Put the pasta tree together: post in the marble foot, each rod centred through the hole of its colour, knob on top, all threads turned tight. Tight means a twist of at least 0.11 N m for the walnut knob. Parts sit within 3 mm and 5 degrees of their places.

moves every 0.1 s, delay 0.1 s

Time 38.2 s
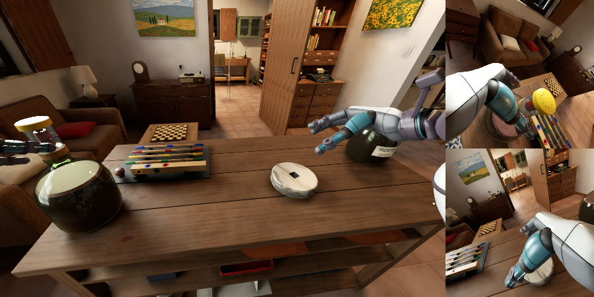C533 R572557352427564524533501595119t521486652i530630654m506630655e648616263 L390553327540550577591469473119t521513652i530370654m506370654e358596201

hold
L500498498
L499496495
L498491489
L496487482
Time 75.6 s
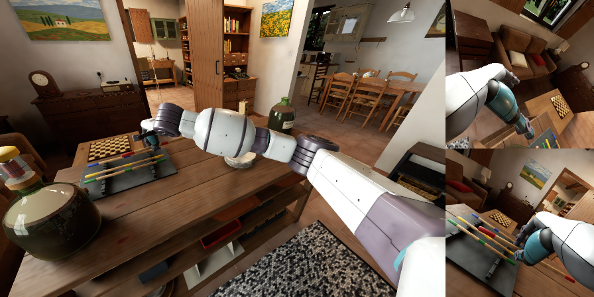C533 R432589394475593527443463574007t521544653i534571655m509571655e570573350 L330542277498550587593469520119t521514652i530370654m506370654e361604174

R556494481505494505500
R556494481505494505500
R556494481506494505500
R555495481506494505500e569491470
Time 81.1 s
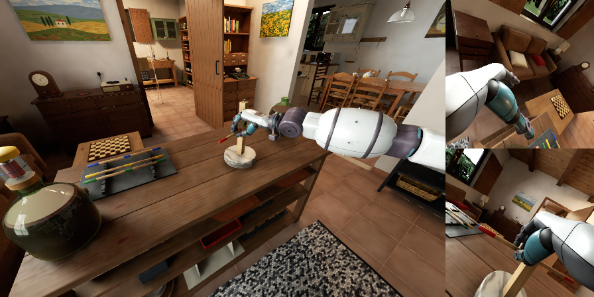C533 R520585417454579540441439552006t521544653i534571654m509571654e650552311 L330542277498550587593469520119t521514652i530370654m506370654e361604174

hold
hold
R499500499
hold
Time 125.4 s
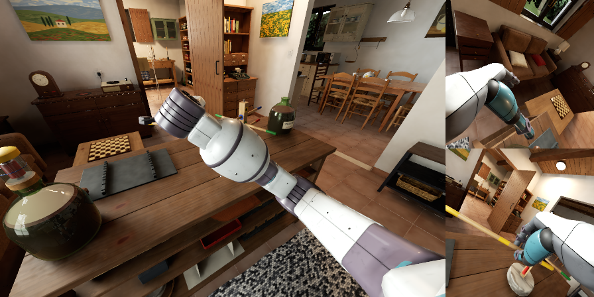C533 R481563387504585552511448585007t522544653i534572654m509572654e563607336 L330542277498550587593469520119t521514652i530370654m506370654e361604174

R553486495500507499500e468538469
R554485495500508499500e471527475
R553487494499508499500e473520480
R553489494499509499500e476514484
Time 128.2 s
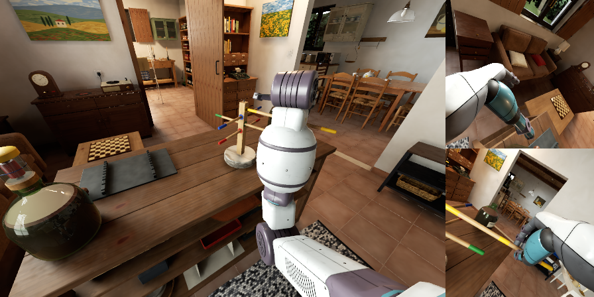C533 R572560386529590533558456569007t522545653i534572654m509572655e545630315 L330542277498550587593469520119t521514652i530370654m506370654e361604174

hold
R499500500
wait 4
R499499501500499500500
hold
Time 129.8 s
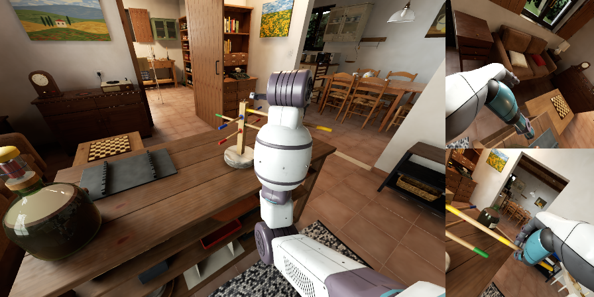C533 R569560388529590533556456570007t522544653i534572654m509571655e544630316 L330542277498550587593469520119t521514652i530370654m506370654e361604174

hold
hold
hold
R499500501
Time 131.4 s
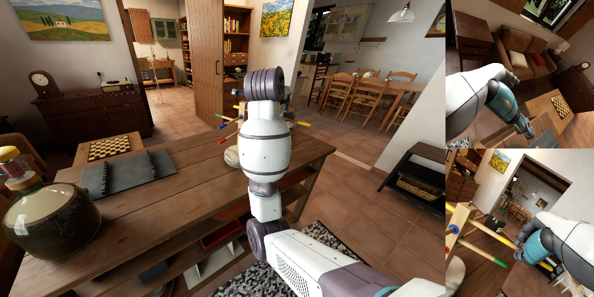C533 R556560400529590533556456570007t522544653i534572654m509571655e538627318 L330542277498550587593469520119t521514652i530370654m506370654e361603174

R485500512
R485500512
R485500512
R486501512
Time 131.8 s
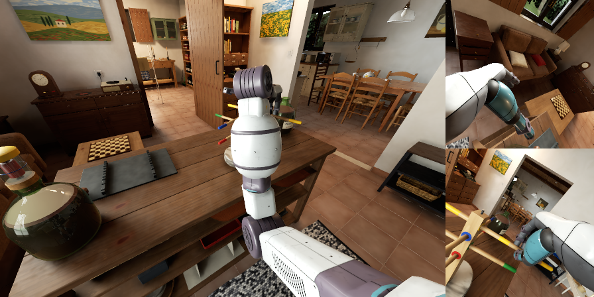C533 R550560405529590533556456570007t522544653i534572654m509571655e534624319 L330542277498550587593469520119t521514652i530370654m506370654e361603174

R486501512501500501500
R485500512e496495503
R485500512
R486500512
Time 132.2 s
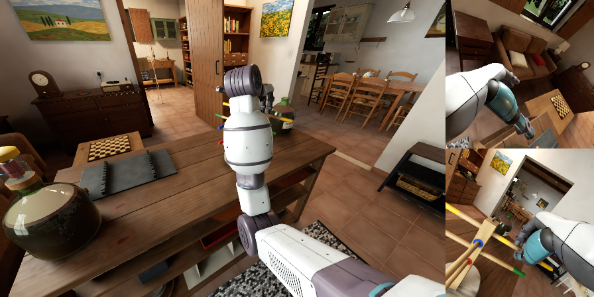C533 R544560410528590533557456570007t522544653i534572654m509571655e531622320 L330542277498550587593469520119t521514652i530370654m506370654e361603174

R486500512t502514495i498493498m499493496
R486500511
R487500510
R491500507
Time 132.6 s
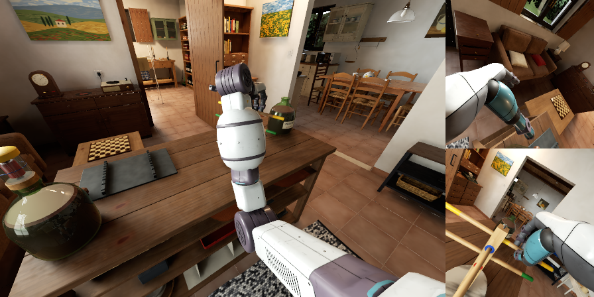C533 R538560415529590533557456570007t522545653i533572654m509571654e528620321 L330542277498550587593469520119t521514652i530370654m506370654e361604174

R495500505
R498501502
R499501501
hold
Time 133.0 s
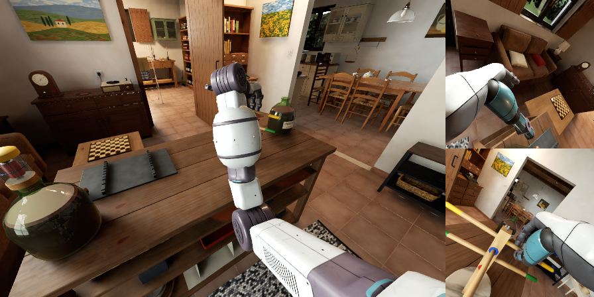C533 R535560417529590533557456570007t522545653i533572655m509571654e527619321 L330542277498550587593469520119t521514652i530370654m506370654e361604174

hold
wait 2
R499500502
R497500503
R496501503
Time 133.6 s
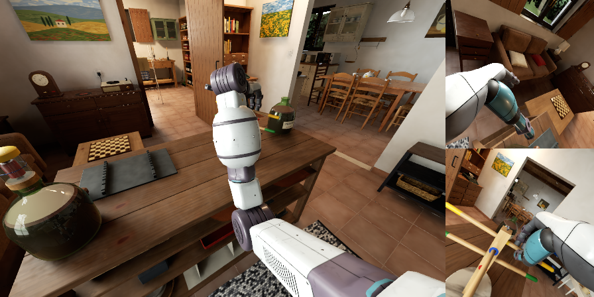C533 R535560418528590533557456570007t522545653i533572655m509571654e527619322 L330542277498550587593469520119t521514652i530370654m506370654e361604174

R496501503
R497501503
hold
hold
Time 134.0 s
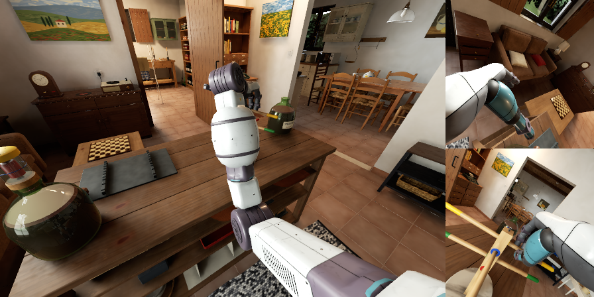C533 R533560419529590533557456570006t522545652i533572655m508571654e526618322 L330542277498550587593469520119t521514652i530370654m506370654e361604174

hold
R500501500
R501501499
R503501498
R503500498
R503500498
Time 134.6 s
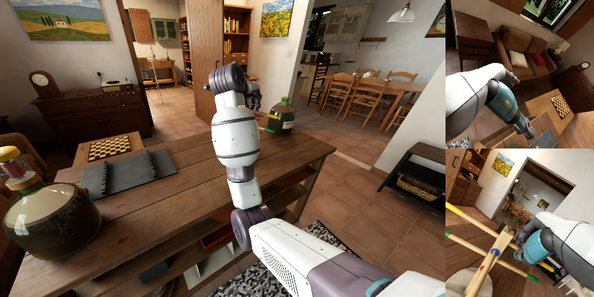C533 R534560418528590534556456570007t522545652i533572655m508571654e526619322 L330542277498550587593469520119t521514652i530370654m506370654e361604174

hold
R502500499
hold
hold
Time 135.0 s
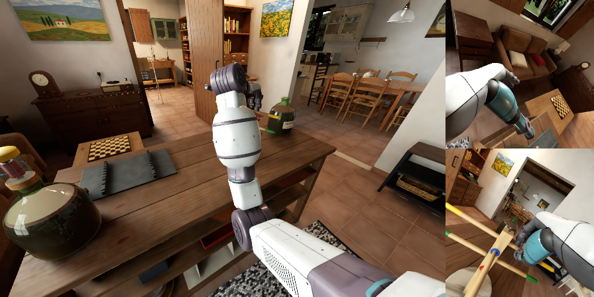C533 R535560417528590534556456570007t522545652i533572655m508571654e526619321 L330542277498550587593469520119t521514652i530370654m506370654e361604174

hold
R499501501
R498500502
R498500502
hold
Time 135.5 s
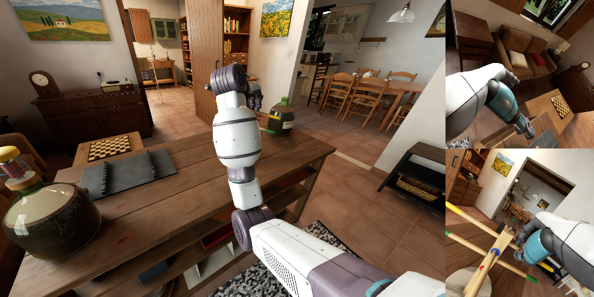C533 R535560418528590533556456570007t522545652i533572655m508571654e526619321 L330542277498550587593469520119t521514652i530370654m506370654e361604174

hold
R501500499
R502500498t501514496m500494498
R502500498
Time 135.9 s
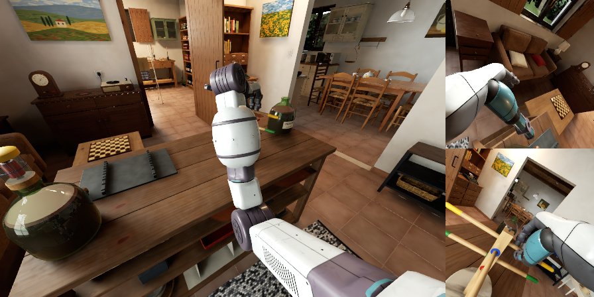C533 R534560418528590533556456570007t522545652i533572655m508571654e526619321 L330542277498550587593469520119t521514652i530370654m506370654e361604174

hold
hold
hold
Rt501510497i499494499m500495498
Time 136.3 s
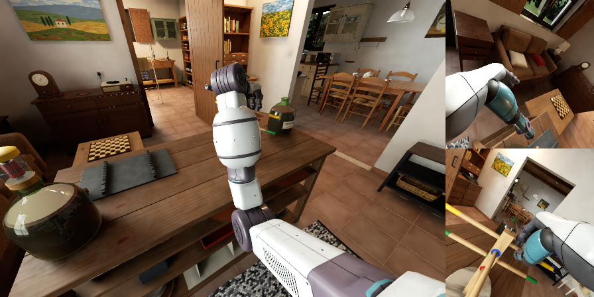C533 R535560417528590533556456570007t522545653i533572655m509572655e526619321 L330542277498550587593469520119t521514652i530370654m506370654e361604174

Rt500503499i500498499m500498499
Rt500499500i500500499m500501500
Ri500501500
Ri500501500m500501500
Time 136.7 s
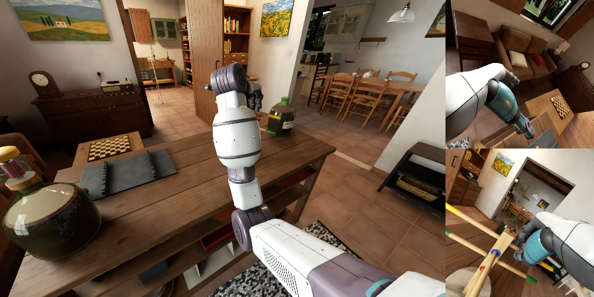C533 R535560417528590533557456570009t522543653i533573655m509573655e526619321 L330542277498550587593469520119t521514652i530370654m506370654e361604174

Rt500499500i500501500m500501500
Rt500497500i500503500m500503500
Rt500494500i500506500m500506500
Ri500504500
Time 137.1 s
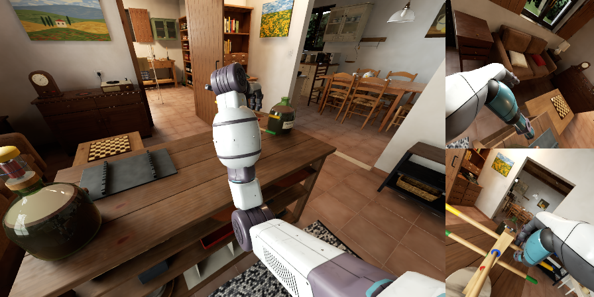C533 R535560417528590533557456570012t522542653i533575655m509574655e526619321 L330542277498550587593469520119t521514652i530370654m506370654e361604174

hold
hold
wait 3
R499496498
R497490496
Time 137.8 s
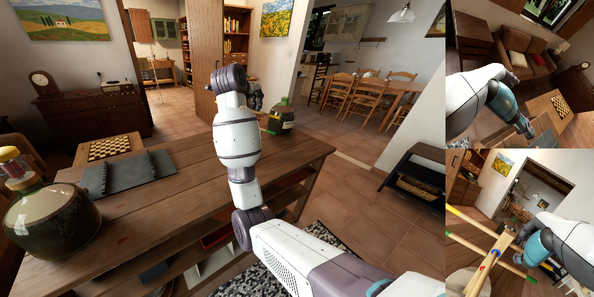C533 R535560417528590533556456570022t522537653i533579655m509580655e526619321 L330542277498550587593469520119t521514652i530370654m506370654e361604174

R493482493499499500500
R490477489499498499500t500498500i500502500m500501499
R485478483499494499500t500495500i500505500m500505499
R480483477498489499500t500491500i500509500m500508500e492495501
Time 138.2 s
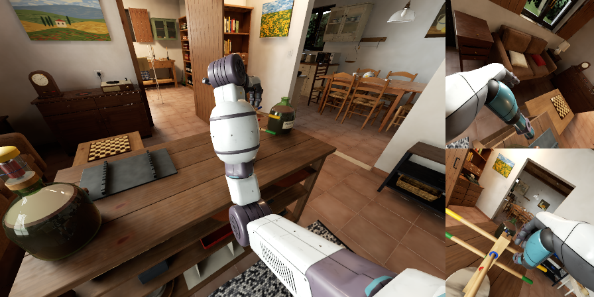C533 R532553414528590533555456571022t522537653i533579655m509580655e524615324 L330542277498550587593469520119t521514652i530370654m506370654e361604174

R477488473497484498500t500489500i500510500m500510500
R475493471496482498500t500489500i500511500m500510500
R473495471495481498500
R472496471495481498500
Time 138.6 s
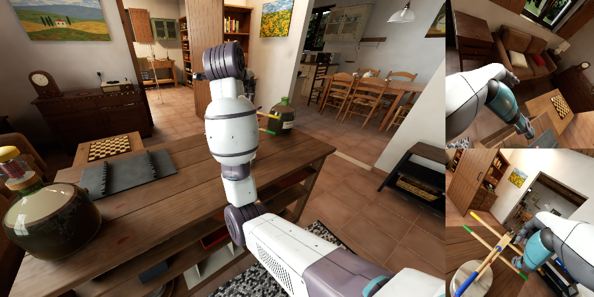C533 R523548404524590536538458582044t521526653i533590655m509591654e520615322 L330542277498550587593469520119t521514652i530370654m506370654e361604174

R470498473495481498500
R468501475495481498500
R465504478495481498500e491501495
R463507480495480498500e489502492
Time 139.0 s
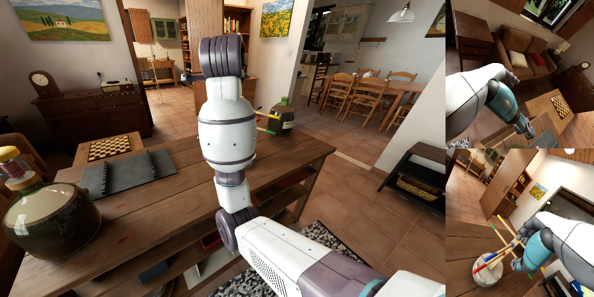C533 R510547392517592535511462592052t521522653i533594655m509594654e513615319 L330542277498550587593469520119t521514652i530370654m506370654e361603174

R459511483495480498500e481504486
R456514485495481498500
R452517487496481498500e486507485
R450519489496481499500e497508490
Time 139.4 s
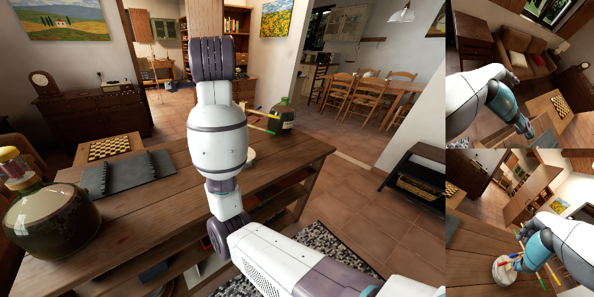C533 R492551384511594534483469593052t521522653i533595655m509594654e507616314 L330542277498550586593469520119t521514652i530370654m506370654e361604174

R449522491495480499500e510508499
R448523492495480499500e521506508
R448523492495480499500e526503512
R447523491495480499500e526500514
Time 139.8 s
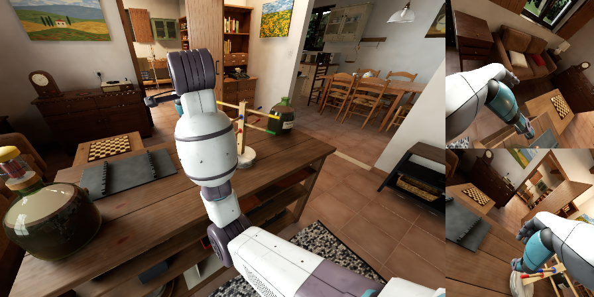C533 R471560380506595530456475586052t521522653i533595655m509594654e510619314 L330542277498550587593469520119t521514652i530370654m506370654e361603174

R447523491495480499500e526496516
R447524491495480499500e525493518
R447523492495480500500e523489520
R447524492495480500500e521485521
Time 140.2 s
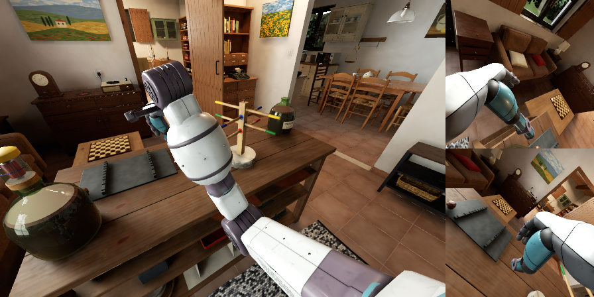C533 R448569376502597525433483572052t521522653i533595655m509594654e521617321 L330542277498550587593469520119t521514652i530370654m506370654e361604174

R448523492495480500500e518480522
R448523492495480499500e515476522
R447523492495480500500e510472522
R447523492495481500500e505468521
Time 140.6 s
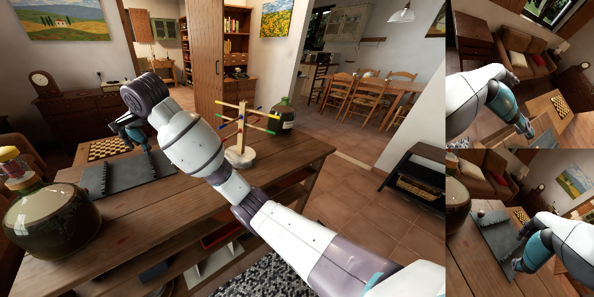C533 R426579372500598519414490550052t521522653i533595655m509594654e528608330 L330542277498550587593469520119t521514652i530370654m506370654e361603174

R448524493495481500500e494472514
R448523493495481500500e477482502
R447524493495481500500
R446523493495480499500
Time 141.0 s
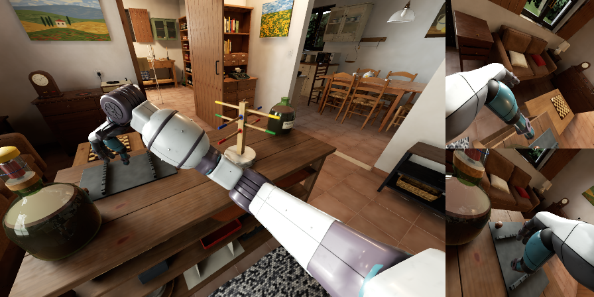C533 R403589368498599512403495525052t521522653i533595655m509594654e523597336 L330542277498550586593469521119t521514652i530370654m506370654e361604173

R446523493496480499500
R446522493496481499500
R447523492496482499500e457468491
R451521493497483499500e461457495
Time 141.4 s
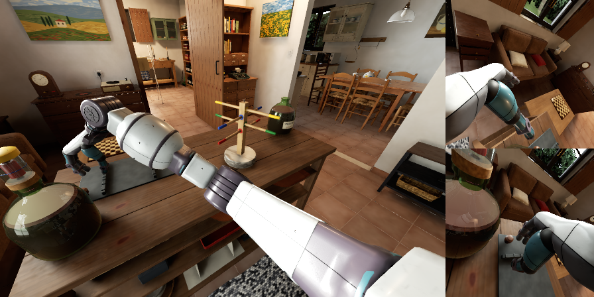C533 R381599364499600505400499496052t521522653i533595655m509594654e504590331 L330542277498550586593469521119t521514652i530370654m506370654e361604173

R464516497498488500500e470461496
R477510498499492500500e479472495
R490504500
hold
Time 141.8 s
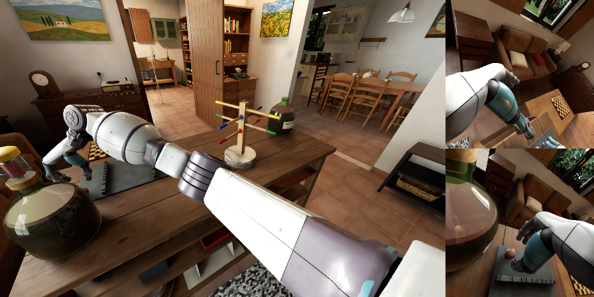C533 R365605361501600501403501476052t521522653i533595655m509594654e491574328 L330542277498550586593469521119t521514652i530370654m506370654e361603174

hold
hold
R500501501
hold
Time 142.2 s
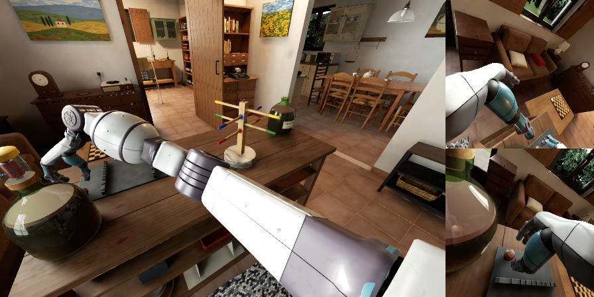C533 R364605361500600501403501476052t521522653i533595655m509594654e490573328 L330542277498550587593469520119t521514652i530370654m506370654e361603173

R500503500
R500507500e503501501
R500515499499500500500e506500503
R501524498e508501505
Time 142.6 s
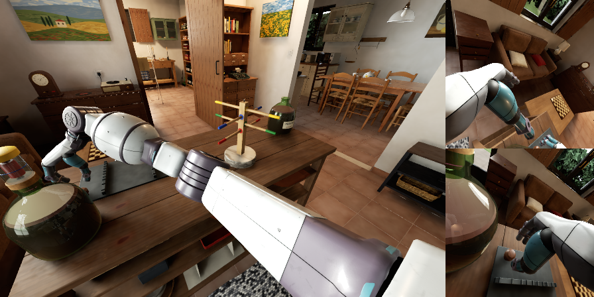C533 R364607361500600501403501476052t521522653i533595655m509594654e490573328 L330542277498550587593469520119t521514652i530370654m506370654e361604174

R501528498499500501500e509502506
R500526498e507502504
R501520499e504500504
R500514499e502499502
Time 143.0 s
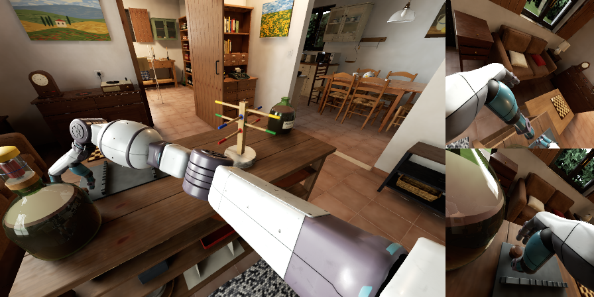C533 R364617361500600500403500476052t521522653i533595655m509594654e493573330 L330542277498550587593469520119t521514652i530370654m506370654e361603173

R500508500e501499501
hold
hold
hold
